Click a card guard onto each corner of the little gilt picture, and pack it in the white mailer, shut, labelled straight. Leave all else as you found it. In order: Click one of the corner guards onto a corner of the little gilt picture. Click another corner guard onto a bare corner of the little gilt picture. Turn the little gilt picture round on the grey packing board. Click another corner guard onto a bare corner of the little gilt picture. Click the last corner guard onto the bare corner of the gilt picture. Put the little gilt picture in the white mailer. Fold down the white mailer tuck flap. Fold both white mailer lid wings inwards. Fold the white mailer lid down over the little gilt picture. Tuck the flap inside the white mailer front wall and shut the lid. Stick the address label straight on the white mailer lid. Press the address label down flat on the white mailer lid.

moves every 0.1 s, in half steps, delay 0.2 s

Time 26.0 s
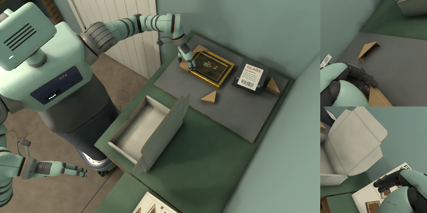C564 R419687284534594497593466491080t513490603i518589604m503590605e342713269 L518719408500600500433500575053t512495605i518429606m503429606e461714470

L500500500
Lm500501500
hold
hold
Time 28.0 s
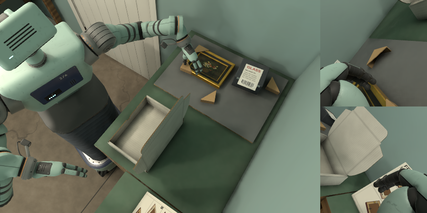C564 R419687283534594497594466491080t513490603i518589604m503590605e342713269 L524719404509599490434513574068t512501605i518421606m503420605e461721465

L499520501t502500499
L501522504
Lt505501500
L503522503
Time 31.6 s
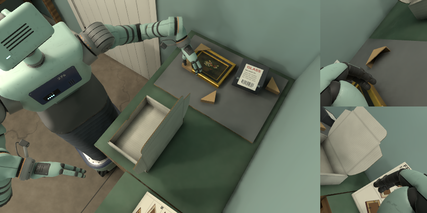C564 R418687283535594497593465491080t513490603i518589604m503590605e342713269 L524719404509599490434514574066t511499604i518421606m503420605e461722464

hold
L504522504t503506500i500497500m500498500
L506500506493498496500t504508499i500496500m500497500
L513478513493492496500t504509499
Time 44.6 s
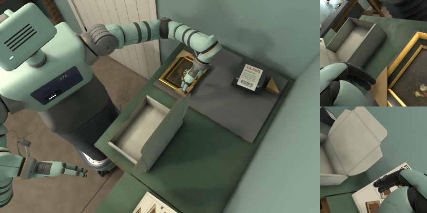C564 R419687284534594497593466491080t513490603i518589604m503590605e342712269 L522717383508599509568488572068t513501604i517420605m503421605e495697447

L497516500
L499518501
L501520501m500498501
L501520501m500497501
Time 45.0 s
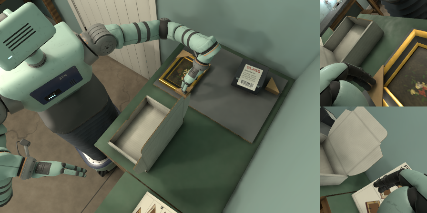C564 R418687284534594497593465491080t513490603i518589604m503590605e342713269 L522719383508599508568489573066t513501604i517422605m503422605e494698447

Li501498500
Li501497500m500496501
Lm500495501
L501514501
L503490497503496497500i501496500m500494501
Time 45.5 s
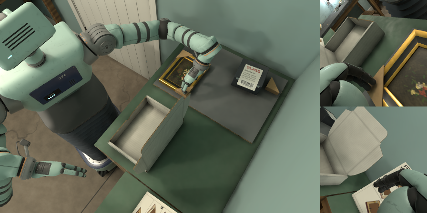C564 R418687284534594497593466491080t513490603i518589604m503590605e342713269 L522719383507600507568490573066t513501604i518422605m504423605e494699446

L510464487501492499500
L530444460492478503500i500499500m500498500e523480464
L547440434482462510500i499502500m500502500e527496440
L555444423478454512500m500503500e526504433
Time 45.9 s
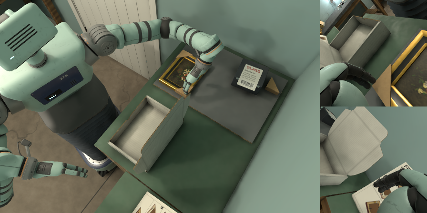C564 R419687283534594497594466491080t513490603i518589604m503590605e342712269 L526713378505600505562493579071t513501604i518418605m504417606e497695443

L560446421475454509500
L558446420472454506500
L557444421470454505500
L555444423470454505500
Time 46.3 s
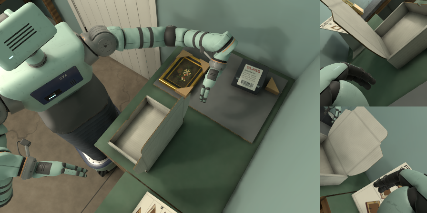C564 R419687284534594497594466491080t513490603i518589604m503590605e342712269 L539701360497599487531513594068t513501604i517420605m504420606e502695429

L554444421470454502500e509510433
L554446421469454498500e505512432
L555446420470454496500e502508435
L554446421470454493500e500504436
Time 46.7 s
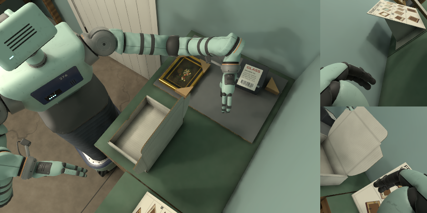C564 R419687284534594497594466491080t513490603i518589604m503590605e342712269 L552690342503594466498534594068t513501604i517420605m504420606e504697415

L550448423472454492500e499504438
L540454436477462492500
L529466453483472492500
L515480476489484495500
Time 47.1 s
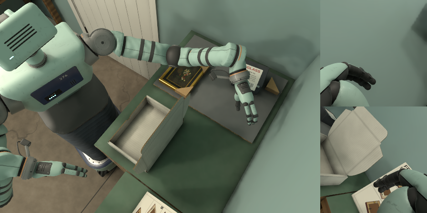C564 R419687283534594497594466491080t513490603i518589604m503590605e342712268 L564679326520586452471552581068t513501604i517420605m504420606e505696403

hold
hold
hold
hold
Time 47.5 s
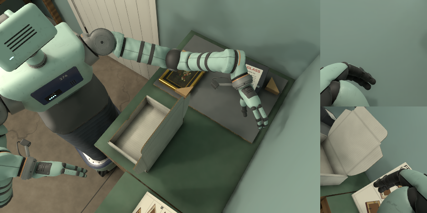C564 R419687284534594497593466491080t513490603i518589604m503590605e342712268 L567677322525583450467556576068t513501604i517420605m504420606e504696401

B497507498
B493518494
B488530490
B484540488
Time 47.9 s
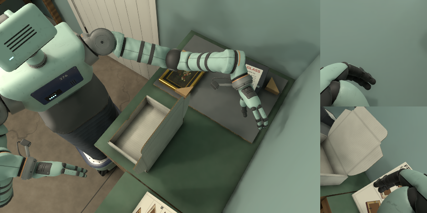C564 R419688285535594497593465490080t513490603i518589604m503590605e343712272 L567677322525583450468556576068t513501604i517420605m504420606e506696403

B481549485
B479554483
B478556482
B478555483
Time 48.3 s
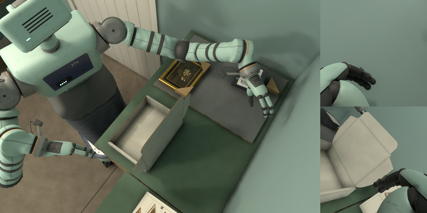C564 R426687304534594495593466486080t513490603i518589604m503590605e349712293 L576677335522583448471556577068t513501604i517420605m504420606e518696416

B479551484
B482545486
B486536489
B490525492
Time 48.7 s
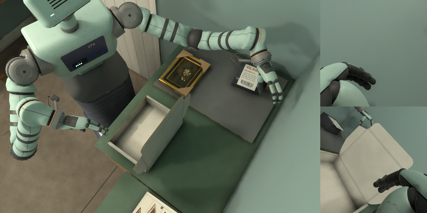C564 R434687323534594493592466482080t513490603i518589604m503590605e356712316 L585677347519583447475556579068t513501604i517420605m504420606e531696430

B495513496
hold
hold
hold
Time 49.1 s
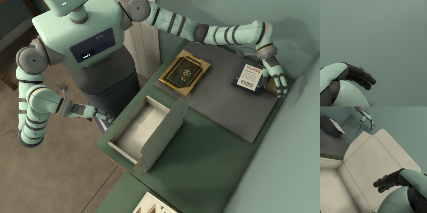C564 R437687329533594493592466480080t513490603i518589604m503590605e358713323 L588677350519583447476556579068t513501604i517420605m504420606e535696434

L500496506
hold
hold
hold
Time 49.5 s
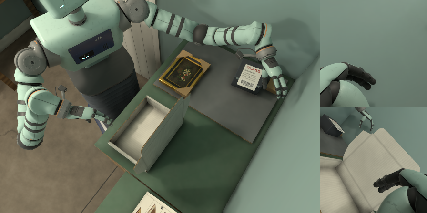C564 R436687328534594493592466480080t513490603i518589604m503590605e359712322 L588677349519583447476556579068t513501604i517420605m504420606e535696434

hold
L510512515510492504500
L526532534521484510500
L540544547529478514500
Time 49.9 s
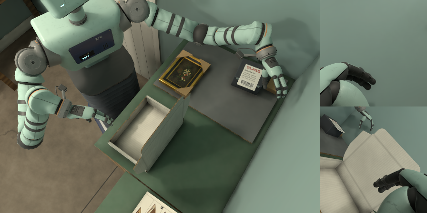C564 R436687328534594493592466480080t513490603i518589604m503590605e359712322 L589679350519585450473553580068t513501604i517420605m504420606e536696435

L548554554534474516500
L550558557537472519500
L550560557537470522500
L550558557536470523500
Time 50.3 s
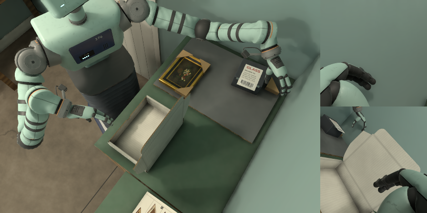C564 R436687328534594493592466480080t513490603i518589604m503590605e359712322 L599692362514596476453528584068t513501604i517420605m504420606e537691437

L549556556533472524500
L540544545526478519500
L527532532519484512500
L510514518511492505500
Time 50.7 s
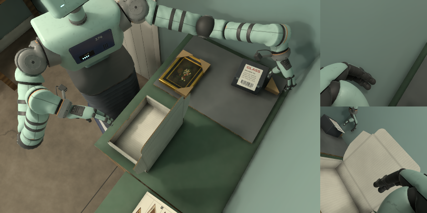C564 R436687328534594493592466480080t513490603i518589604m503590605e359712322 L610705375498600501434498575068t513501604i517420605m504420606e538681431

L499500507504498501500
L496496501
hold
hold
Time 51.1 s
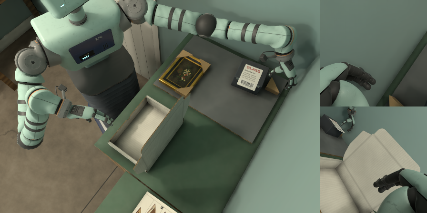C564 R436687328534594493592466480080t513490603i518589604m503590605e359712322 L612707377495600505431493572068t513501604i517420605m504420606e537677428

hold
hold
L493496502m500500499
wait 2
L494512503
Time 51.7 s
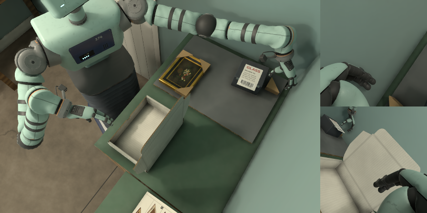C564 R436687328534594493592466480080t513490603i518589604m503590605e359712322 L612707377495600505431493572068t513501604i517420605m504421605e537678428

L496528504m500499500
L497538503
L496540501
L494538503
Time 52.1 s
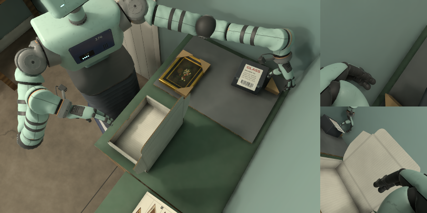C564 R436687328534594493592466480080t513490603i518589604m503590605e359712322 L612713377495600505431493572068t513501604i517420605m504420605e537681429

L496534501
L496526501499500499500
L494516503497500497500
L494506503
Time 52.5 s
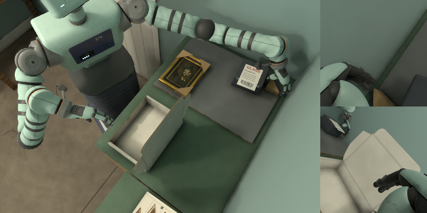C564 R436687328534594493592466480080t513490603i518589604m503590605e359712322 L612721377496600505432493573068t513501604i517420605m504420605e537686431

hold
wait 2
L496496501
L497496500497500497500t500495500i500506500m500505500
L497496500494500494500
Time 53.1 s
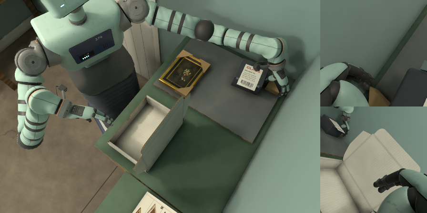C564 R436687328534594493592466480080t513490603i518589604m503590605e359712322 L612723377496600504431494573068t513501604i517420605m504420605e537688432

L497496503494500494500t500495500i500506500m500505500
L497496503496500496500t499495500i500504500m500505500
L496496501497500497500t500497500m500501500
Lt500497500i500503500m500501500
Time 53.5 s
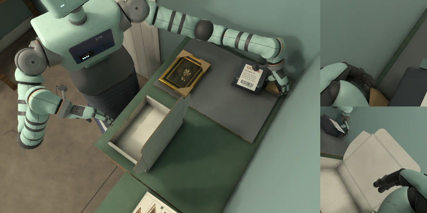C564 R436687328534594493592466480080t513490603i518589604m503590605e359712322 L612723377500600501431500573056t513496604i517427605m504426605e537691435

Lt500499500i500501500
Lt500497500i500502500m500502500
hold
Li500502500
Lt500497500i500502500m500502500
hold
L497480500m500502500
L497456500
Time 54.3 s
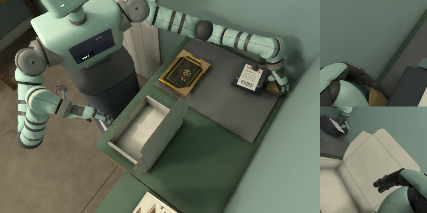C564 R436687328534594493592466480080t513490603i518589604m503590605e359712322 L612723377500600500431500573051t513493604i518431605m504427605e537691435

L496426501t500498500
L496402501t500499500
L496402501
L494420503
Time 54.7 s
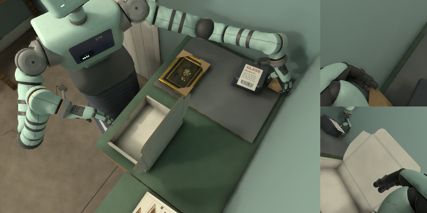C564 R436687328534594493592466480080t513490603i518589604m503590605e358712322 L612711377500600500431500573051t513493604i518431605m503428605e538684433

L494446503i500499500m500501500
hold
hold
L496496501
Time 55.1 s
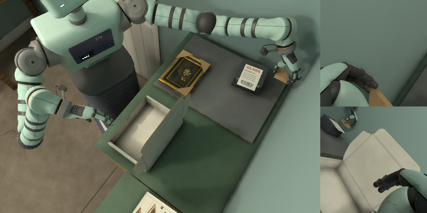C564 R436687328534594493592466480080t513490603i518589604m503590605e359712322 L612697377500600500431500573051t513493604i518431605m503428605e538677431

Li500501500
L483488492t500499500
L459476474500502500500
L434466456500504500500
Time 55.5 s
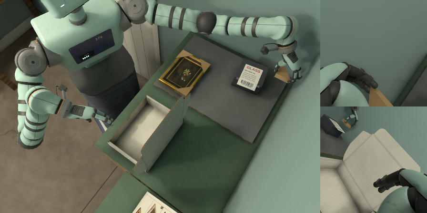C564 R436687328534594493592466480080t513490603i518589604m503590605e359712322 L611696376500600500431500573051t513493604i518431605m503428605e538677431

L420458442500506500500
L411452436500506500500
L407450435499506501500
L407450435499508501500
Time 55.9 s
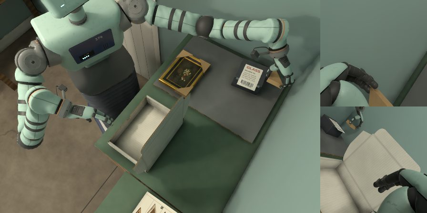C564 R436687328533594493592466480080t513490603i518589604m503590605e358712322 L595688364501600500434501575051t513493604i518431605m503428605e537681428

L410450435500508500500
L420456442501506501500
L436466454500504503500
L457476472
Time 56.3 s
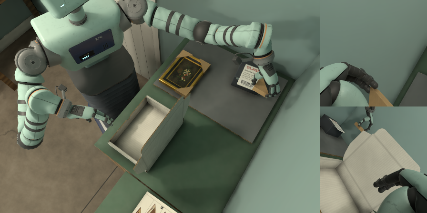C564 R436687328534594493592466480080t513490603i518589604m503590605e359712322 L576678350501600500438500578051t513493604i518431605m503428605e534679419

L481488490
L496494501500502500500
hold
hold
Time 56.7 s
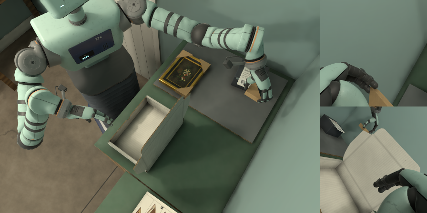C564 R436687328534594493592466480080t513490603i518589604m503590605e358712322 L571675346500600500439500579051t513493604i518431605m503428605e532677416

hold
hold
L500498503
hold
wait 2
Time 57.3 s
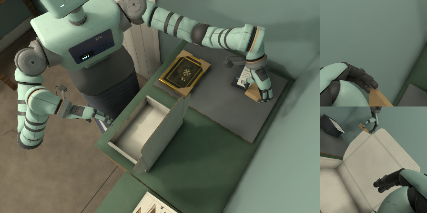C564 R436687328534594493592466480080t513490603i518589604m503590605e358712322 L571676346500600500439500579051t513493604i518431605m503428605e533677416

B497498504
B487491516
B475482531
B465475544
B459470552
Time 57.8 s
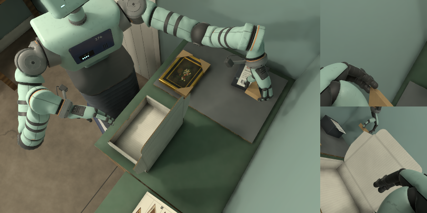C564 R437688330533594494593466483080t513490603i518589604m503590605e358712323 L572677353499600501436499577051t513493604i518431605m503428605e527678426

B457468554
B460471550
B467476542
B478484529
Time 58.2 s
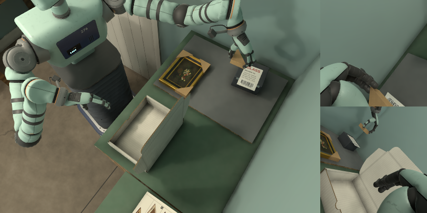C564 R430686346535594499594465498080t513490603i518589604m503590605e355712325 L559675389500600500425501566051t513493604i518431605m503428605e506677453

B490493513
hold
hold
hold
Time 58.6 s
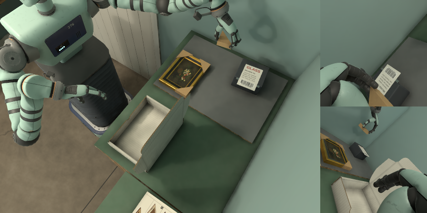C564 R428687351535594502594465505080t513490603i518589604m503590605e355713325 L553675403500600500420500561051t513493604i518431605m503428605e498677461

hold
hold
hold
hold
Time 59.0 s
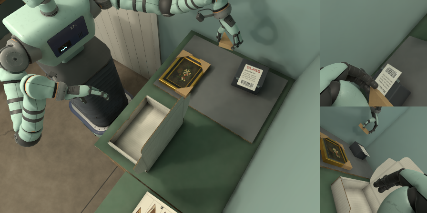C564 R429687351534594502594466505080t513490603i518589604m503590605e355712325 L554676403500600500421500561051t513493604i518431605m503428605e499677461

hold
hold
L465514496500502500500
L429536490500506500500
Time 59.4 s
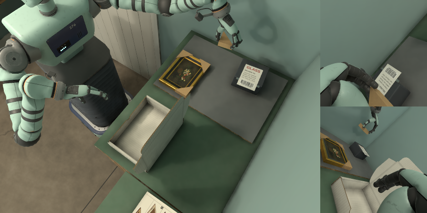C564 R429687351534594502594466505080t513490603i518589604m503590605e355712325 L555676403500600500421500561051t513493604i518431605m503428605e498677461

L408550486500508500500
L395558482500510500500
L389562479499510501500
L388564481500510503500
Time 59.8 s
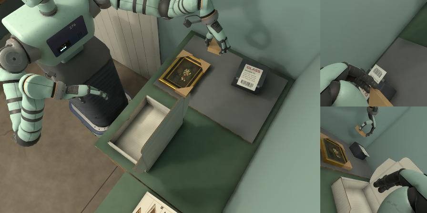C564 R428687351534594502594466505080t513490603i518589604m503590605e355712325 L539685400501600500423501564051t513493604i518431605m503428605e497691467

L388564481500510503500
L388562481500510503500e480550503
L389562482500510503500e479550496
L392560482500510503500e479546493
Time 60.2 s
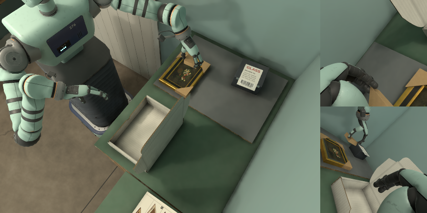C564 R428687351534594502594466505080t513490603i518589604m503590605e355712325 L515699396501600500428501570051t513493604i518431605m503428605e494702471

L406552485501510501500e481538490
L431538488e484528490
L460520495500504503500
hold
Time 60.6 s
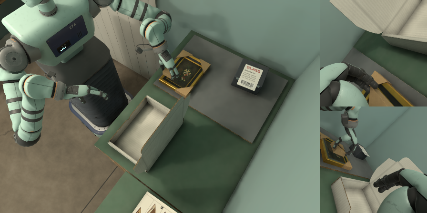C564 R428687351534594502594466505080t513490603i518589604m503590605e355712325 L494712392501600500433501574051t513493604i518431605m503428605e490710469

hold
L499496501
L499500501
L500514500
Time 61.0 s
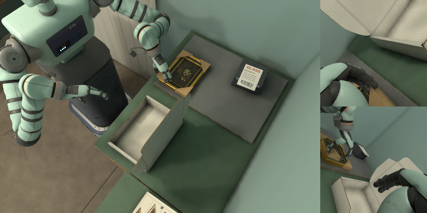C564 R428687351534594502594466505080t513490603i518589604m503590605e355712325 L491714391500600500434500575051t513493604i518431605m503428605e490711469

L500528500
L504528501
L507518501
L504506501
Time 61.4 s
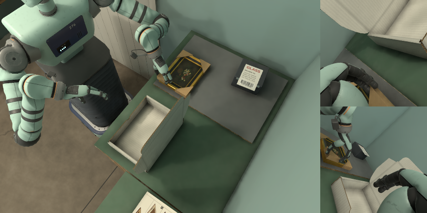C564 R428687351534594502594466505080t513490603i518589604m503590605e355712325 L491718391500600500434500575051t513493604i518431605m503428605e488715471

L500500503
hold
Lt499499500
hold
